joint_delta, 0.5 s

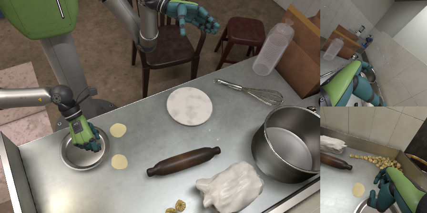R joints 50 16 -66 94 15 -70 83, 599 52 133, 15 35 -92, 98 -14 11, 9, tips 17 29 105, 18 62 106, 6 43 72, -10 40 65, -21 39 58. L joints 28 27 15 135 -6 -91 102, 513 445 484, 99 -3 -16, -2 -100 3, 96, tips 15 12 123, 21 -106 124, 4 -106 125, -13 -107 122, -28 -104 102. Camera 1025 75 978, -49 25 -83, 38 92 5

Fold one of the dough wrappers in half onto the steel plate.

R544328419234476414495503t500499501i499504501m500500502r500500502l500499501 L500500500500501501500500
